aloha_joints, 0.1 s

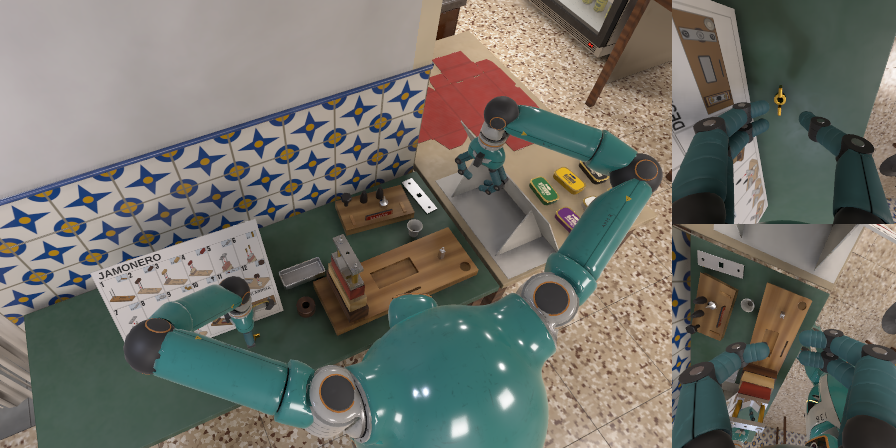R joints 111 91 -83 110 -66 96 19, 390 -327 348, 1 1 -100, -91 -41 -1, 29, tips 0 -23 129, 12 23 131, -12 22 130. L joints 105 78 -125 117 -90 48 -132, 377 324 66, 0 0 -100, -99 11 0, 33, tips 0 25 146, 12 -24 146, -12 -24 146. Torso joints 482. Base. Camera -212 322 1336, 53 -23 -82, -41 -91 -1
[1.826, 1.358, -2.188, 2.035, -1.571, 0.836, -2.312, 0.26, 0.000, 0.025, 0.146, 0.012, -0.024, 0.146, -0.012, -0.024, 0.146, 1.945, 1.596, -1.446, 1.920, -1.155, 1.667, 0.328, 0.23, 0.000, -0.023, 0.129, 0.012, 0.023, 0.131, -0.012, 0.022, 0.130, 0.482, 0.000, 0.000, 0.000]

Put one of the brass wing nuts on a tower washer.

[1.774, 1.311, -2.184, 2.002, -1.603, 0.798, -2.284, 0.26, 0.000, 0.026, 0.146, 0.012, -0.024, 0.146, -0.012, -0.024, 0.147, 1.945, 1.595, -1.446, 1.920, -1.155, 1.667, 0.328, 0.23, 0.000, -0.024, 0.129, 0.012, 0.023, 0.131, -0.012, 0.023, 0.130, 0.482, 0.000, 0.000, 0.000]
